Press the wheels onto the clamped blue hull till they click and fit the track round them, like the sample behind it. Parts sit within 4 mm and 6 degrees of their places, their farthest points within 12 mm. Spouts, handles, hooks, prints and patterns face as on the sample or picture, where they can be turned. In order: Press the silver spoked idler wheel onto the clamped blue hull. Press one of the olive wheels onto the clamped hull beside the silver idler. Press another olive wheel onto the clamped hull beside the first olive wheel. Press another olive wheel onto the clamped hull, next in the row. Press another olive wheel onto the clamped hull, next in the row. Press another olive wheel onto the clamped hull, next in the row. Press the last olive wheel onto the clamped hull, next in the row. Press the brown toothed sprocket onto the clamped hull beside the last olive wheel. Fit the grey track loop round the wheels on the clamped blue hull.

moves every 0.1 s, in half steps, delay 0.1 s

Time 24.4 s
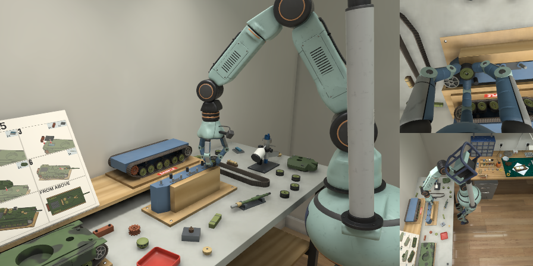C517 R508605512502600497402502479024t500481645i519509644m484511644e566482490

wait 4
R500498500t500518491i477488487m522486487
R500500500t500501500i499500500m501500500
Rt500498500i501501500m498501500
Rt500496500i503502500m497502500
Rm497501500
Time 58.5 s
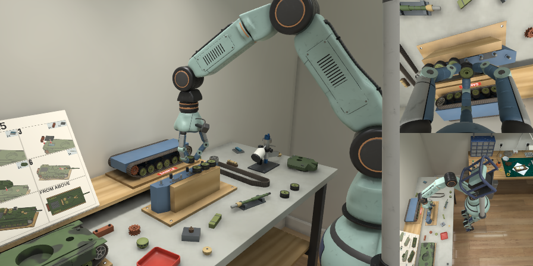C517 R490595491500600499400500493025t500480646i518511646m482510646e556488456

R500532500
R500526500
R500522500
R500514500
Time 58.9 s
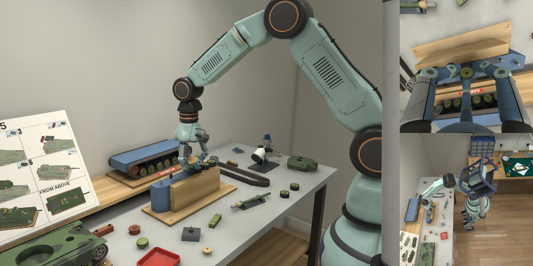C517 R490601491500600499400500493025t500480646i519510645m482510646e553490457

hold
hold
hold
R500502500t500522488i472484481m527484481
R500504500t500533478i461477466m539478466
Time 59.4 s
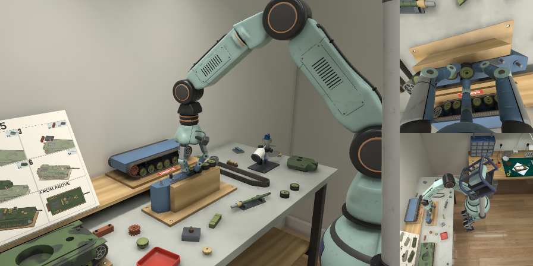C517 R490602491500600499400500493025t500480646i518510645m483510645e553490457

R500506500t500534477i460477464m539477464
R500508500
R500516500t500533478m539477465
R500524500
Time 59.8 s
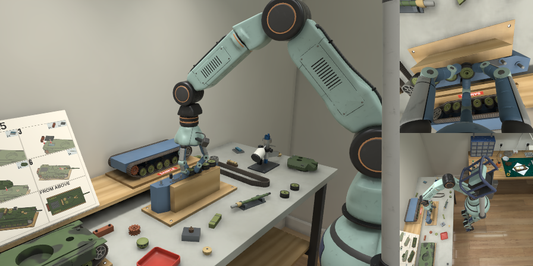C517 R490604491500600499400500493024t500481645i518510645m483510645e552491458

R500530500
R500538500
R500542500
Ri461478466
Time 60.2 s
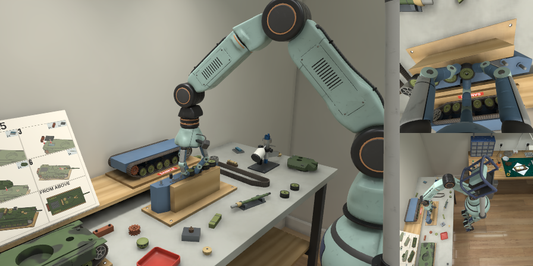C517 R490605491499600500400499493023t500481644i518510644m484511644e552491458

R499526499
R499512499
R500504500
R500498500
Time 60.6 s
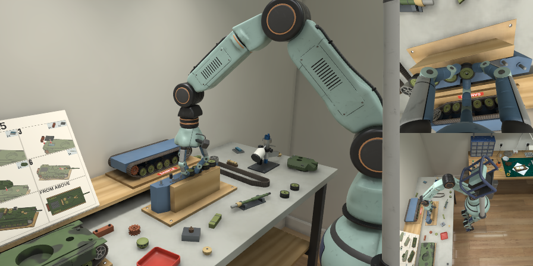C517 R490604491500600500400500493024t500481644i518510644m484510644e552491458

R499498499
hold
R500498500
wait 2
R500500500t500518491i477487486m523487486
Rt500501500i499500500m501500500
Rt500498500i501501500m498501500
Rt500496500i503502500m497502500
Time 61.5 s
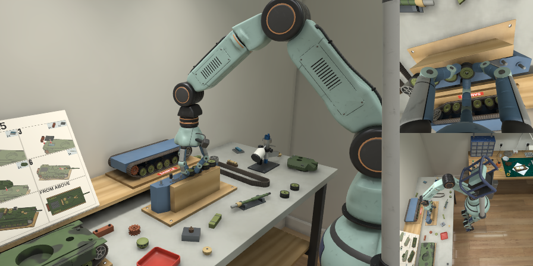C517 R490604491500600499400500493025t500480645i519510645m483511645e552491458

Rt500494500i504503500m494503500
Rt500492501i506504501m492503501
R500500500t500494501i504503501m491504501
R500494500m491503502
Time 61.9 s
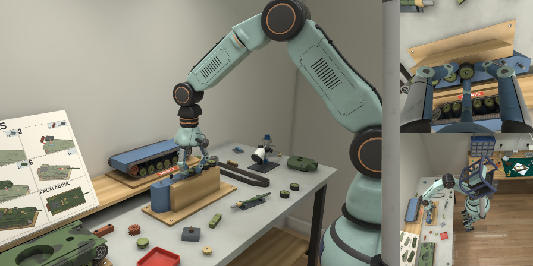C517 R490604491500600499400500493038t500472646i524514646m479514645e552491458

R501472501m492502502
R508456503m493501502
R544466511500498500500m499499501
R579488519m503499500
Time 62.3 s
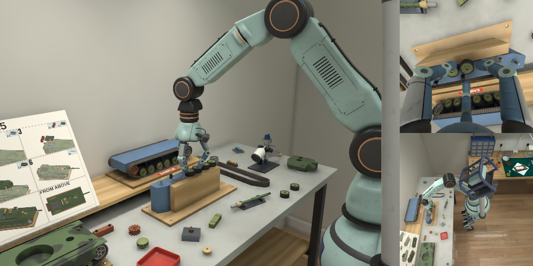C517 R492598492500600499400500493046t500470646i525515646m470517647e557487456

R599504525500498500500
R604514525500496500500m503499499
R603518523
R604518525
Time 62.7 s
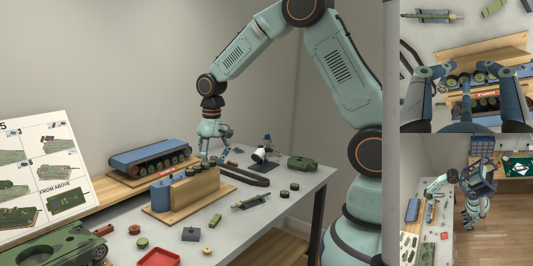C517 R513599497499600499400499490044t500470646i525515646m473515647e568481456

R603518523501498499500
R603518523501496499500
R604518525
R603518526500498497500
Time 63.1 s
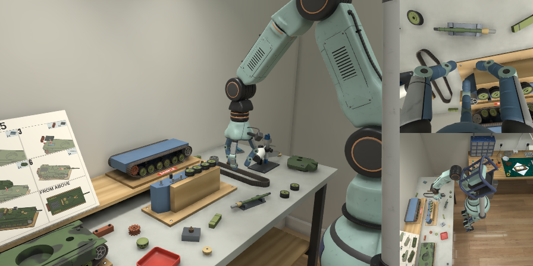C517 R536603503499600500401499489044t500470646i525515646m474515646e576478456

R603518526500498497500
R601518525501498499500
R603518523500496500500
R603518523
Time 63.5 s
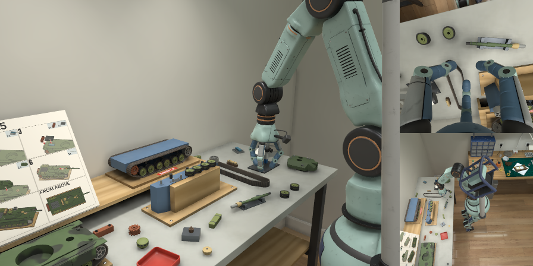C517 R559607509499600500401499487044t500470646i525515646m474515646e582477459

R603518526500498497500
R596522525500498497500
R573538518501498499500
R546550511501498499500
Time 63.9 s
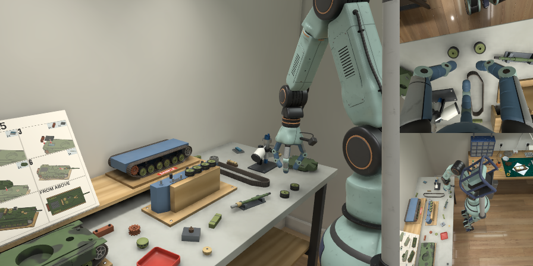C517 R580612515499600499401499485044t500470646i525515646m474515646e587479466

R521540507
R506520503
hold
R499502499
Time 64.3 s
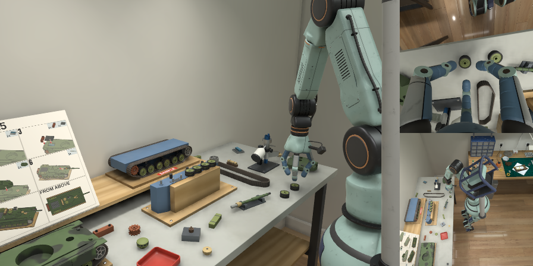C517 R584619516499600500401499484044t500470646i525515646m474515646e587481471

hold
hold
hold
R501522501500498500500
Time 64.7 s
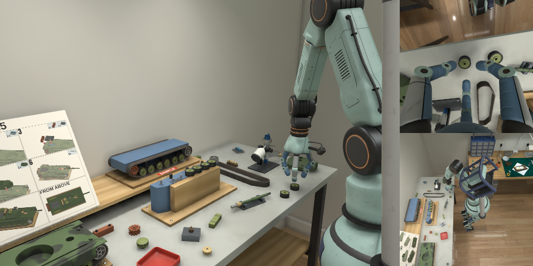C517 R584619516500600500401500484044t500470646i525515646m474515646e587482471

R503542503t500504500i497498500m504498500
R503546506
R501538504m504498500
R501522501t500504500i497498500m504498500
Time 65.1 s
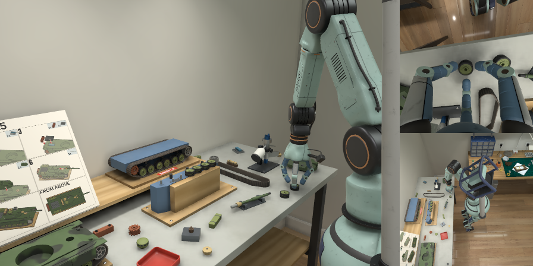C517 R584628517500600500401500483037t500474646i523513646m477513646e586487479

R500506500t500504500i497498500m504498500
Ri497498500m504498500
Rt500500501i499500500m501499500
Rt500508497i490494496m510494495
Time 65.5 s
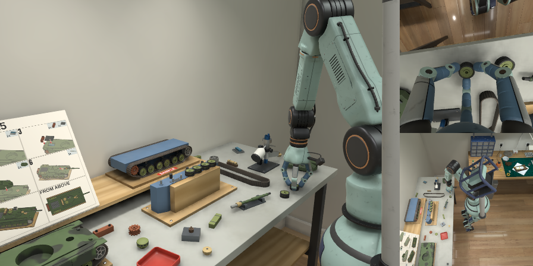C517 R584629517500600500401500483030t500477646i520512646m480512647e586487480

Rt500517492i479488488m522487487
R500496500t500522488i473485483m527484482
R500474500t500519490i476486485m524486485
R496448499t500518491i477487486m523487486
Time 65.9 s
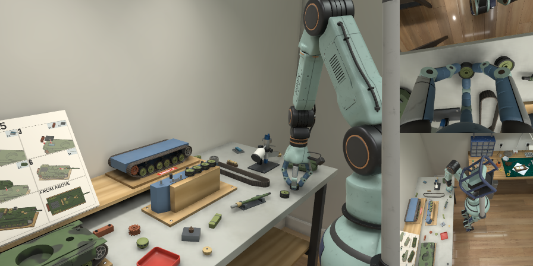C517 R584626517500600500401500483025t500480645i518510645m483510645e586486478

R480426494
R462416489500502500500
R438428482
R418446476499502499500
